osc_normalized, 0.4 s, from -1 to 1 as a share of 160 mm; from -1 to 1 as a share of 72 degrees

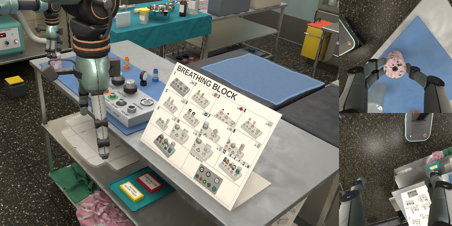R 410 -383 364, 0 0 -100, 0 100 0, 126, tips 0 -75 146, 12 74 147, -12 74 147. L 405 694 87, 0 0 -100, 49 87 0, 36, tips 0 27 145, 12 -26 146, -12 -25 147. Base. Camera 325 -954 736, 32 80 -51, 94 -34 6

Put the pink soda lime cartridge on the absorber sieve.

[-0.003, 0.001, 0.001, 0.000, 0.000, 0.000, -1.00, 0.000, 0.000, 0.000, 0.000, 0.000, 0.000, 0.000, 0.000, 0.000, -0.004, 0.001, 0.420, -0.004, 0.000, 0.003, 0.68, 0.000, 0.000, 0.000, 0.000, 0.005, -0.008, 0.000, 0.000, 0.000, 0.000, 0.000, 0.000]
